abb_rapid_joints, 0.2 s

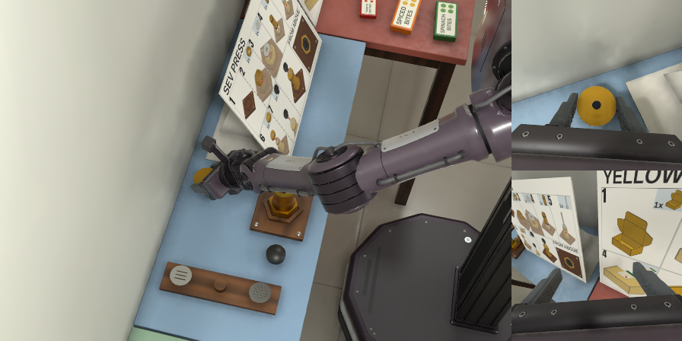R joints -12 84 -23 79 -20 39 -114, 463 -483 207, 54 54 -65, 52 -82 -25, 110. L joints 63 22 -122 58 -4 -12 -78, 622 114 40, 56 -27 -78, -44 -90 0, 57. Torso joints 915. Camera 329 955 1500, 11 -52 -85, -97 -22 1
T_ROB_R: MoveAbsJ [-12.1,83.8,-22.9,78.9,-20.3,39.1,-113.6], vmax, fine, tool0;
T_ROB_R: g_MoveTo 110.0;
T_ROB_L: MoveAbsJ [63.3,22.1,-122.2,58.0,-4.4,-11.7,-77.6], vmax, fine, tool0;
T_ROB_L: g_MoveTo 57.4;
Set_torso [914.9];

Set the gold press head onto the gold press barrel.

T_ROB_R: MoveAbsJ [-12.4,84.0,-22.7,79.0,-19.9,39.1,-113.4], vmax, fine, tool0;
T_ROB_L: MoveAbsJ [69.0,29.5,-121.2,73.6,-8.0,-19.7,-76.2], vmax, fine, tool0;
T_ROB_L: g_MoveTo 51.5;
